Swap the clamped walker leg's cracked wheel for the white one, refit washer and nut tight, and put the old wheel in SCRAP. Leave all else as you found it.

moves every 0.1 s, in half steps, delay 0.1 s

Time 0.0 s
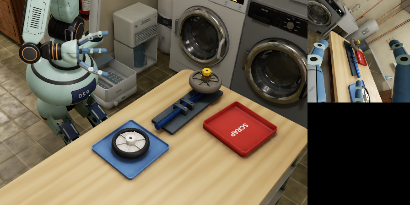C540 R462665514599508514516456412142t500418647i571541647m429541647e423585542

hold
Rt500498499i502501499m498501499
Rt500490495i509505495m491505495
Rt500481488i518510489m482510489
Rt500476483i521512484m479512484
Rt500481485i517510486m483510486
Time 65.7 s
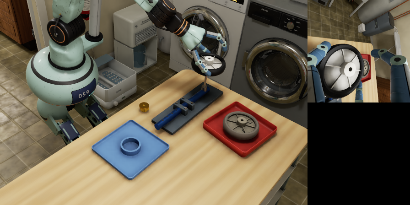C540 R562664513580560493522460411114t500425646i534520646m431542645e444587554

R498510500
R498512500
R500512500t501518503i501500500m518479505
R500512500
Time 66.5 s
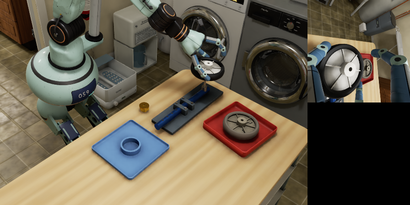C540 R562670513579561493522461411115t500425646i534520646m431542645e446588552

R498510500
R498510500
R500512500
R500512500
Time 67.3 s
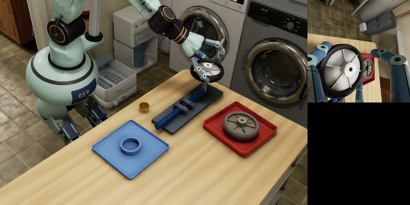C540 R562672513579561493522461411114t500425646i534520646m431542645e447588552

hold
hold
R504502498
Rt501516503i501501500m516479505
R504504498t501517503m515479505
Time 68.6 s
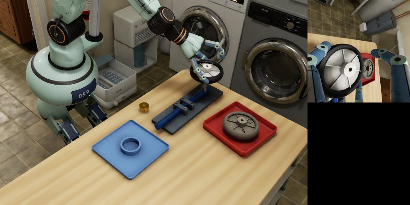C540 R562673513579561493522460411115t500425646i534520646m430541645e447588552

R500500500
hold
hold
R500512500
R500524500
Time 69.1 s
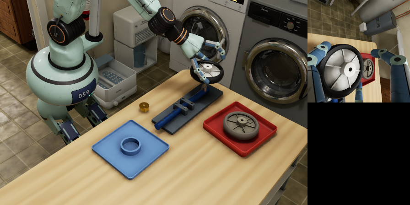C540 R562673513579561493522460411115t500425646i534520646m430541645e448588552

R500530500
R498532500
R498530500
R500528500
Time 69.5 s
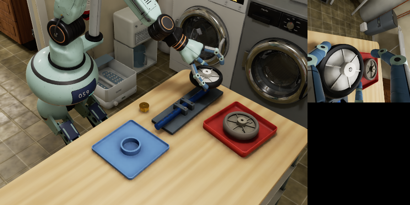C540 R562680513579560493522460411114t500425646i534520646m430541645e450590550

R500520500
R500514500
R498508500
Rt501518503m520480505
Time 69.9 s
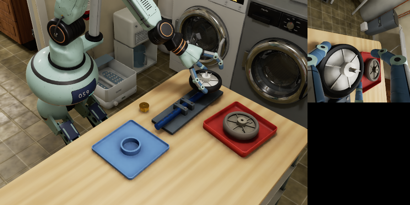C540 R562684513579560493522460411114t500425646i534520646m430542645e453591549

R500500500
hold
Rt501513503m516487505
Rt500504501m505495502
Rt500499500i501501500m499500500
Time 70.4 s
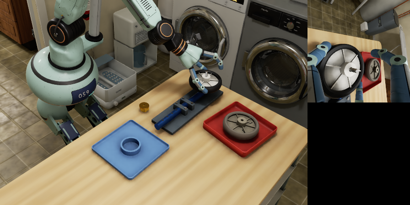C540 R562684513579560493522460411114t500425646i534520646m431543645e453591549

Rt500497500i503502500m496501500
Rt500495499i505503500m495502499
R500502500t500490499i524514500m487505493
Rt500483493i541524496m482509487
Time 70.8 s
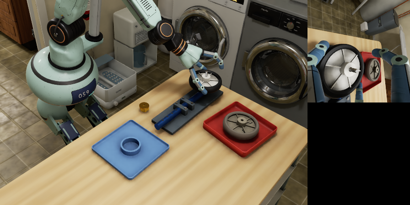C540 R562684513579560493522460411124t500420645i538522646m426545644e453591549

Rt500490496m488505491
Rt500498498m497501497
Rm505497504
R500498500t500502501m507495506
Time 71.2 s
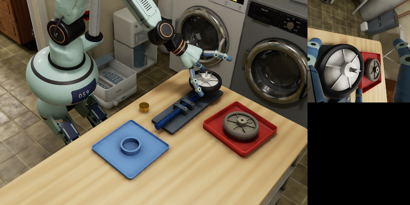C540 R562684513579560493522460411142t500409641i576544643m414550635e453591549

R500488500m507495506
R500476500m505497504
R500466500
R500464500t500501500
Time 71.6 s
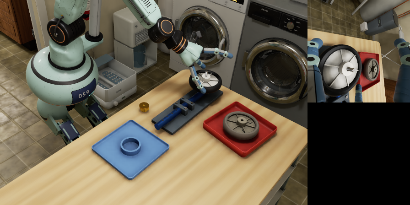C540 R562680513579561493522460411142t500410642i577545643m421545642e452591549

R500476500
hold
hold
hold
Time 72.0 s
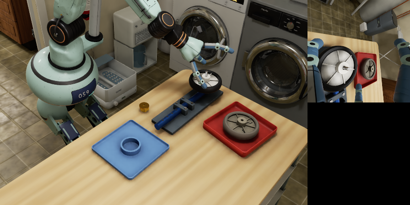C540 R562676513579561493522460411142t500411642i577545643m422545642e449589551

R490490494498492504500t500510504i490494504m511494504
R476480491494484508500
R458486483488474514500t500509504m509495504
R443500479485466522500t500505502i489494502m510494502
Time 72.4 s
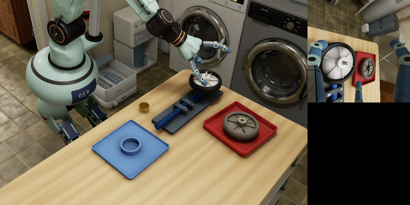C540 R558674512577564497531458415142t500419646i569540646m431540645e447588551

R429512472481456529500i488493501m512493501
R417520468479448533500t500504500i490494500
R407528466475444537500t500509500i491494500m510494500
R407532466475442537500t500510500i491494500m510494500
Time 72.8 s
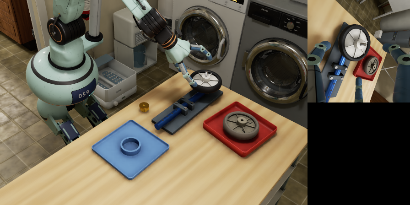C540 R541677506560579510566457438122t500425647i557533647m443533647e445588549

R407536466475440537500t500510500i490494500m510494500
R407540466475440539500t500508500i490495500m510494500
R407544468475442539500t500508500i490495500m510494500
R411544472475444537500t500509500i490494500m510494500
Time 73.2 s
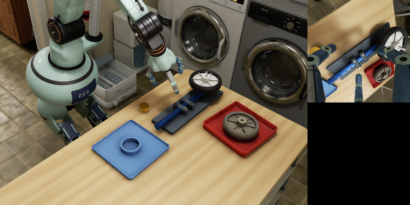C540 R520686499531594513594471482096t500437647i546526647m455526647e445589546

R419544474477448533500t500509500i490494500m510494500
R429542478479454529500t500510500i490494500m510494500
R446540483483464524500t500510500i489494500m511494500
R464534491488476516500t500510500i495497500m505497500
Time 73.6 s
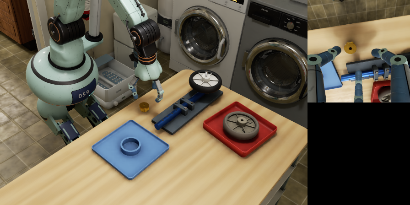C540 R502695493506600503598493520070t500449647i534520647m466519647e446590545

R482520496494486508500t500511500i495497500m505497500
R494506498498496504500t500512500
Rt500506499
Rt500504499i493496498m507496498
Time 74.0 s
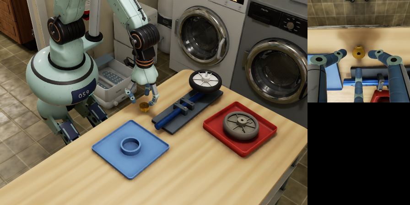C540 R498699491500600500596500528052t500462647i528516647m472516647e447590544

R500504502t500505500i499500500m501500500
R498520502t500506499i494497498m506497498
R498536500t500504500i503501500m497502500
R498538500t500501500
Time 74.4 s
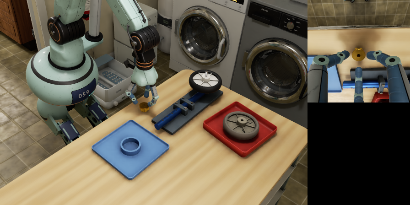C540 R498702492500600500596500528042t500468646i524514646m476514646e447591543

R500530500i504502501m496502501
R500514500
R500504500
hold
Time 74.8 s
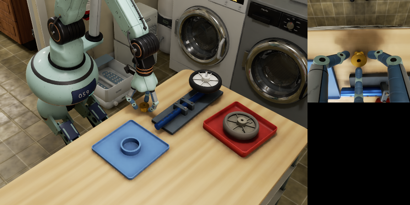C540 R498707492500600500596500528047t500468646i527515646m473516646e450593541

hold
Rt500506500i495497500m505497500
Rt500503500i498499500m501499500
Rt500505499i494497498m506497498
Rt500505500i496498500m504498500
hold
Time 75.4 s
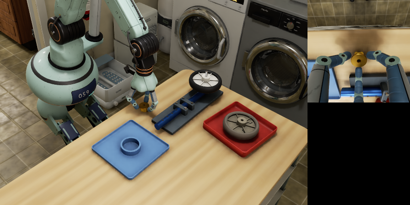C540 R498707492500600500596500528040t500472646i524514646m476514646e450592541

Rt500504501i498499501m502499501
Rt500501500i500500501m499500500
Rt500503498i496497498m504498498
Rt500506497i491495496m508495496
Rt500507497i490494495m510494496
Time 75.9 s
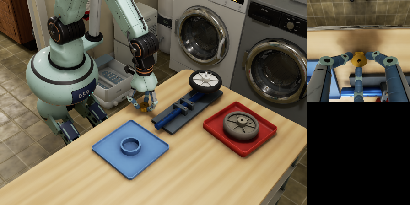C540 R498707492500600500596500528034t500476647i522513647m478513646e450592541

R500496500t500509497i489493495m511494496
R504478502t500514494i483490491m517491492
R512460504500498500500t500515493i481489490m519491491
R530450511500492500500i480489490
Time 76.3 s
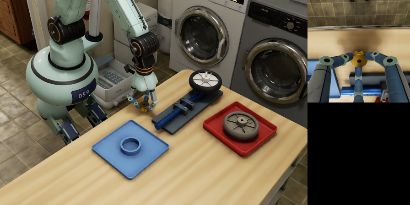C540 R498705492500600500596500528031t500477646i521512646m480511646e449592542

R550448519500486500500t500514494
R573446526500480500500
R591444532500476500500
R601446535502472500500
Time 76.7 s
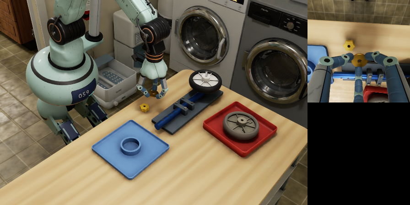C540 R509693496500600499593500537030t500478645i521512646m480511645e450591545

R605450537502472500500
R609452539500470500500
R607458537500470498500
R601464535500474498500
